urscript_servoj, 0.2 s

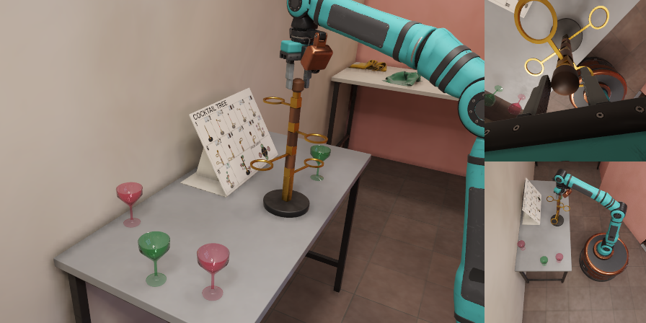R joints 0 6 73 0 100 -165, 701 0 406, 0 1 -100, -26 -97 -1, 46. Camera -118 902 707, 69 -59 -42, -64 -77 4
servoj([0.0030, 0.1013, 1.2822, 0.0083, 1.7500, -2.8809])
rq_move(149)

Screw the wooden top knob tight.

servoj([0.0028, 0.1018, 1.2818, 0.0082, 1.7511, -2.8807])
rq_move(254)
